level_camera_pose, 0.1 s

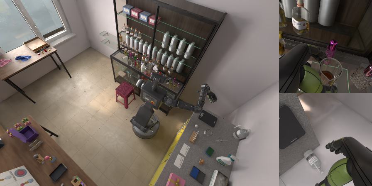R 955 1320 783, 28 33 -90, 72 55 42, 96, tips 15 -12 123, 21 106 124, 4 106 125, -13 107 122, -28 104 102. L 614 1641 1327, 71 68 -15, -20 -1 -98, 62, tips 15 -9 124, 24 -85 125, 7 -86 125, -10 -40 66, -22 -39 60. Base. Camera 1688, 4 83 56, 100 -4 0
R739830446528533410572555542096t500500500i500500500m500500500r500500500l500500500 L653910582571568485480499402062t500500500i500500500m500500500r500500500l500500500 B500500500

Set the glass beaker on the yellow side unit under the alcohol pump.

L653910582571568485480499402057t500495500i500505500m500505500
